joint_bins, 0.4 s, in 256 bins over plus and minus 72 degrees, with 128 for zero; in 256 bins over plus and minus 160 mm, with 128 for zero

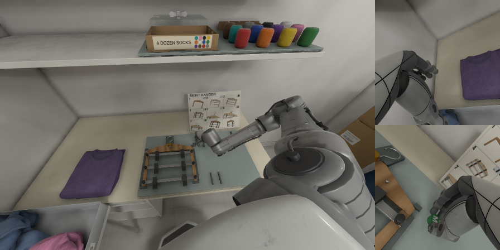R joints 41 69 -93 113 3 -56 111, 529 -349 831, 0 -1 -100, 97 -24 0, 14, tips 16 35 134, 26 66 135, 7 65 136, -11 46 60. L joints 1 76 13 136 65 -82 42, 495 449 1172, 0 0 -100, -100 0 0, 104, tips 9 10 133, 25 -112 135, 6 -113 135, -11 -113 131. Torso joints 835. Base. Head -29 46. Camera 125 -38 1535, 61 -33 -72, -48 -88 0

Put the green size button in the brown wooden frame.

148 119 113 110 129 179 85 0 128 128 128 128 128 128 127 128 127 128 128 128 128 128 128 128 128 128 128 255 128 128 128 128 128 128 128 128 128 128 128 128 128 128 128 128 128 128
